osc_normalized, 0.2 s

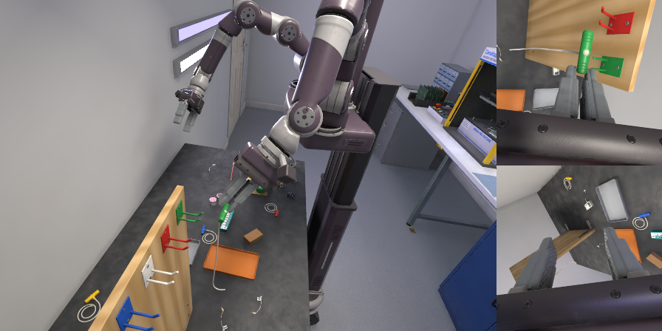R 544 39 395, 25 71 -66, -34 -58 -75, 60. L 338 554 488, 60 28 -75, 79 -13 59, 10. Base. Camera 323 959 860, -4 -82 -57, -100 -1 8

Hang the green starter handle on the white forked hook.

[0.000, 0.004, 0.000, 0.000, 0.000, 0.000, -0.27, 0.007, 0.289, 0.018, 0.004, -0.003, 0.004, 1.00, 0.000, 0.000, 0.000]
